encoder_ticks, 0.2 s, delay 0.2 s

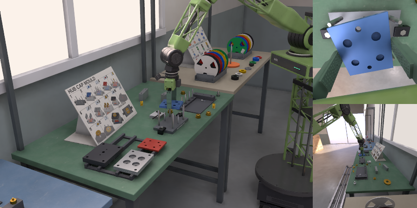R joints -11 56 91 0 34 43, 934 166 126, 0 0 -100, -54 -84 0, 92. Torso joints 816. Base. Camera 1467 1753 788, -25 -89 -37, -96 28 -2
1926,2683,3079,2047,2431,2542,92,816,0,0,2048

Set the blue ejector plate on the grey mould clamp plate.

1926,2684,3077,2047,2433,2542,79,816,-23,-23,2056
